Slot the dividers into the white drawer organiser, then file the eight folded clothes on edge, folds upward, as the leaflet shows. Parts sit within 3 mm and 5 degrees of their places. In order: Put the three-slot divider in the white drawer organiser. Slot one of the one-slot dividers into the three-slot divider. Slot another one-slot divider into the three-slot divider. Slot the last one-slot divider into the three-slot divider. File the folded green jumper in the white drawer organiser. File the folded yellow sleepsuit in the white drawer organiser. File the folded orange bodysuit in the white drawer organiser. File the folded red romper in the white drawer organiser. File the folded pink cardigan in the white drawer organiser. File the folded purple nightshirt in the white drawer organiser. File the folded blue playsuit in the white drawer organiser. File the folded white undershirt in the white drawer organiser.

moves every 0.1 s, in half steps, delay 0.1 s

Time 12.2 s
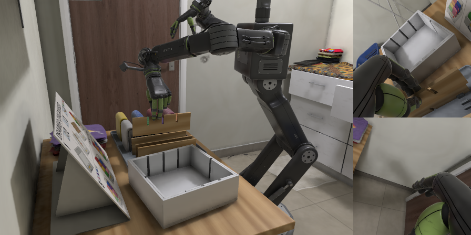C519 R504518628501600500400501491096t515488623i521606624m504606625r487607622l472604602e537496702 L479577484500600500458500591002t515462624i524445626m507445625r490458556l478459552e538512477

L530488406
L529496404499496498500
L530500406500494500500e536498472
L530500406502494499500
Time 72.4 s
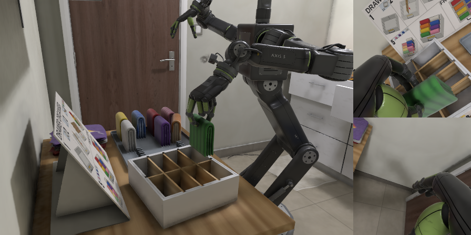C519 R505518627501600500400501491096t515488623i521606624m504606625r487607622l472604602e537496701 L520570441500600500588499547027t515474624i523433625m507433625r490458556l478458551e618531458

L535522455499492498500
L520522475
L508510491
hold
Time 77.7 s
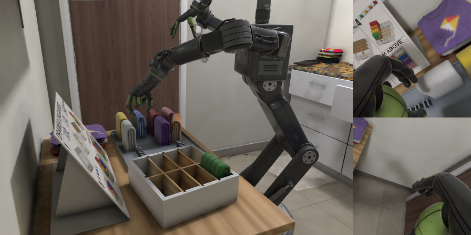C519 R504518627501600500400501491096t515488623i521606624m504606625r487607622l472604602e537496701 L458582510501600500590499543045t515483624i523424625m507424625r490460566l479461559e539511476

L431496583500502503500
L433494581500504503500
L439496576
L448504563
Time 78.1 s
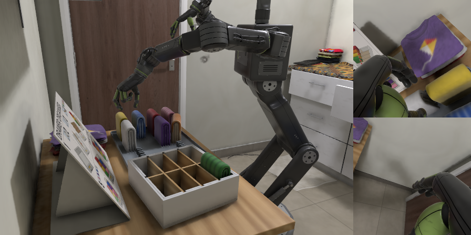C519 R504518628501600500400501491096t515488623i521606624m504606625r487607622l472604602e537496701 L442582528501600500591499541045t515483624i523424625m507424625r490460566l479461559e525513494

L464518544500502503500
L481520524
L494508508
hold
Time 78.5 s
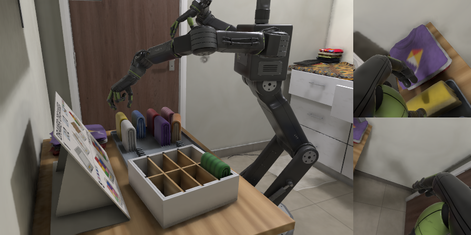C519 R504518628501600500400501491096t515488623i521606624m504606625r487607622l472604602e537496701 L437585535500600500591500541045t515483624i523424625m507424625r490460566l479461559e521516502

hold
hold
hold
L503498497
L503498495
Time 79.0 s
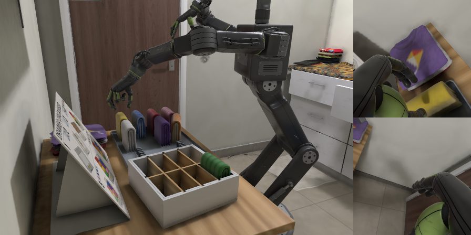C519 R504518628501600500400501491096t515488623i521606624m504606625r487607622l472604602e537496701 L437585535500600500591500541045t515483624i523424625m507424625r490460566l479461559e521516501

hold
L503498497
hold
hold
L502518499t500503500i500496500m500497500e497504508
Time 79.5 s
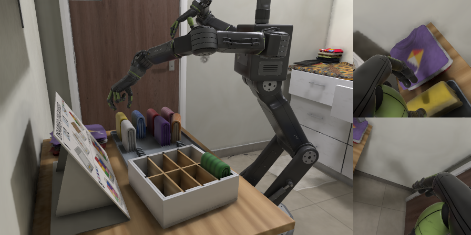C519 R504518628501600500400501491096t515488623i521606624m504606625r487607622l472604602e537496701 L437585534499600500591500541045t515483624i523424625m507424625r490460566l479461559e521516501

L502538499
L502542499
L502538499
L504528499
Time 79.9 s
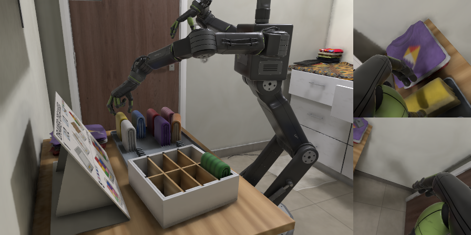C519 R504518628501600500400501491096t515488623i521606624m504606625r487607622l472604602e537496701 L437593534500600500591500541051t515486624i523420625m507421625r490460566l479461559e520520503

L504520499
L502508499
L502502499
hold
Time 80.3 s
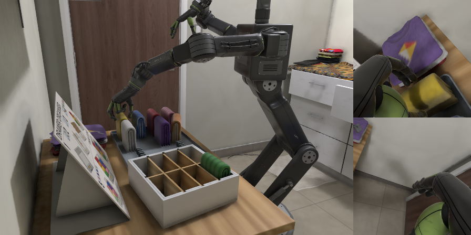C519 R504518628501600500400501491096t515488623i521606624m504606625r487607622l472604602e537496702 L437597534499600500591500541051t515486624i523420625m507421625r490460566l479461559e520522503

hold
Lt500494500i500505500m500505500
hold
Li500505500m500505500
Lt500496500i500505500m500505500
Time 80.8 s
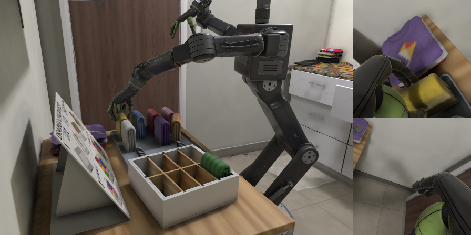C519 R504518628501600500400501491096t515488623i521606624m504606625r487607622l472604602e537496702 L437597534499600500591500541042t515481624i523424625m507425625r490460566l479461559e520522503

Lm500505500
Lt500497500i500504500m500505500
Lt500502500i500504500m500499500
Li500505500
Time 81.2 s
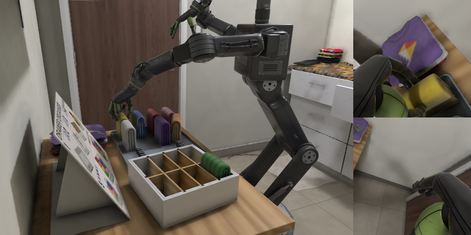C519 R504518628501600500400501491096t515488623i521606624m504606625r487607622l472604602e537496702 L437597534499600500591500541036t515480624i524429625m507429625r490460566l479461559e520522503

Lt500496500i500501500m499502500
Lt501489499i500501500m499505499r500499498l500499498
Lt501485497i500502499m500507498r500500497l501500497
Lt501489498i499505499l501500497
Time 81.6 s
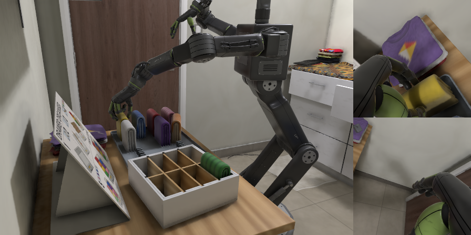C519 R504518628501600500400501491096t515488623i521606624m504606625r487607622l472604602e537496701 L437597534499600500591500541034t515478624i524429626m506429625r490460565l479461558e520522503

Lt501489498i499507498m500508498r500500497l501500497
Lr500500497
Ll500500498
L503490500m500505499r500500497l500500498
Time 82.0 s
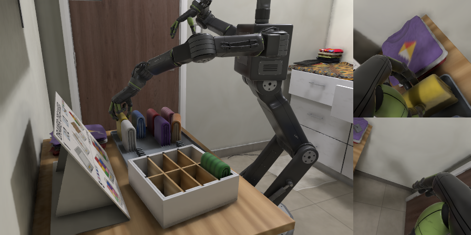C519 R504518628501600500400501491096t515488623i521606624m504606625r487607622l472604602e537496701 L437597534500600500591500541031t515477624i523431625m506431625r491460561l480461555e520522503

L503460500
L502424499t500489498m500506499r499499497l500499498
L503398497e505448490
L503390497e506442495
